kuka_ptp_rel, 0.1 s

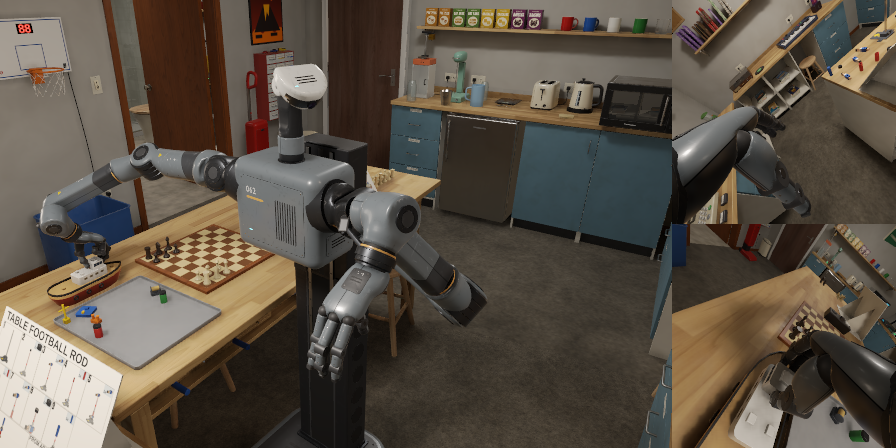R joints 20 91 -58 49 -89 89 -44, 260 -724 95, -1 -1 -100, -99 -12 1, 33, tips 17 22 123, 26 72 124, 6 72 124, -14 43 56. L joints -3 61 43 132 74 -103 20, 417 442 403, 0 0 -100, -100 0 0, 96, tips 17 13 122, 29 -106 123, 6 -107 125, -18 -107 121. Torso joints 715. Base. Camera 939 837 914, -72 -56 -42, -62 79 0

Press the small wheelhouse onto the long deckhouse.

R: PTP_REL {A1 0.06, A2 -0.42, A3 -0.07, A4 -0.43, A5 -0.13, A6 -0.14, A7 -0.08}
R: GRIP(18.6)
L: PTP_REL {A1 0.03, A2 0.04, A3 -0.04, A4 0.01, A5 0.01, A6 0.00, A7 0.05}
